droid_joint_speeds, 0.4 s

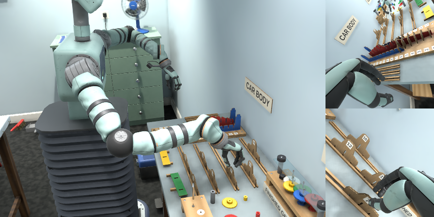R joints 29 55 -21 85 67 -64 31, 559 -392 61, 3 0 -100, 100 8 3, 13, tips 13 26 104, 18 52 106, 3 52 106. L joints 52 78 -59 129 78 -53 38, 408 192 137, 0 0 -100, -70 71 0, 30, tips 12 -18 105, 18 -60 106, 4 -61 105. Torso joints 286. Base. Camera 265 -1309 751, 5 90 -43, 100 -8 -5

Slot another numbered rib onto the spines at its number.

[-0.01, -0.02, -0.01, -0.02, -0.02, 0.03, -0.02, 0.83, 0.000, 0.000, 0.000, 0.000, 0.000, 0.000, 0.000, 0.000, 0.000, 0.00, 0.00, 0.00, 0.00, 0.00, 0.00, 0.00, 0.63, 0.000, 0.000, 0.000, 0.000, 0.000, 0.000, 0.000, 0.000, 0.000, 0.000, 0.000, 0.000, 0.000]
